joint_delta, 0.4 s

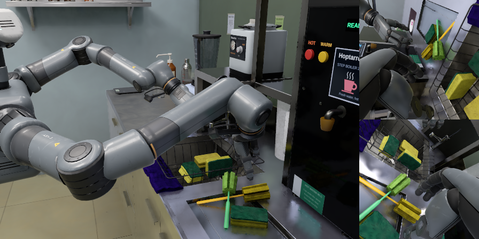R joints 41 83 -18 80 110 -80 -59, 595 -469 132, 18 -9 -98, 47 88 0, 63, tips 17 7 124, 27 86 125, 6 87 125, -13 40 66. L joints 112 36 -96 92 95 -23 -26, 627 -180 163, 62 -15 -77, 19 98 -4, 56, tips 16 -11 123, 27 -83 125, 6 -83 124, -16 -83 121. Torso joints 390. Camera 89 -1052 519, 44 84 -32, 88 -47 0

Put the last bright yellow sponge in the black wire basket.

done
